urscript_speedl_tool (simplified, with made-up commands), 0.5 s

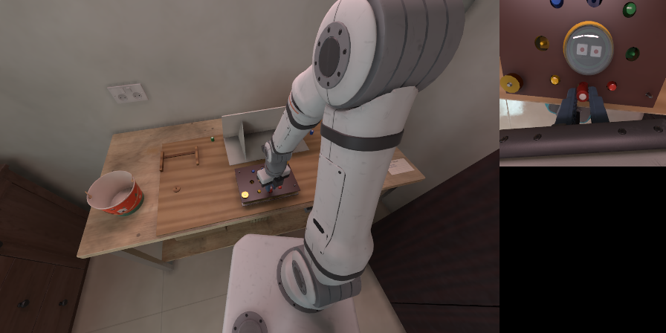R 84 638 360, 0 100 0, 91 0 41, 16. Base. Head 5 54. Camera 1543, 0 81 59, 100 0 0

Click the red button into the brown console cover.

speedl(in_tool([0.000, 0.001, 0.013, 0.00, 0.00, 0.00]), a=5)
rq_move(255)
set_base([0.000, 0.000, 0.000])
set_head([0.00, 0.00])
